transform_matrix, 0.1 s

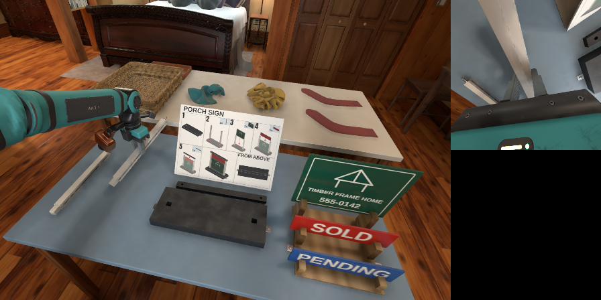R 738 -11 114, -1 -2 -100, -36 -93 3, 24. Camera 121 -453 728, 75 11 -65, 18 -98 5
matrix: 0.932 -0.361 -0.006 0.738 -0.361 -0.932 -0.024 -0.011 0.003 0.025 -1.000 0.114; gripper: 0.024

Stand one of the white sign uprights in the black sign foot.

matrix: 0.851 -0.396 0.344 0.708 -0.355 -0.918 -0.179 -0.047 0.387 0.030 -0.922 0.161; gripper: 0.000
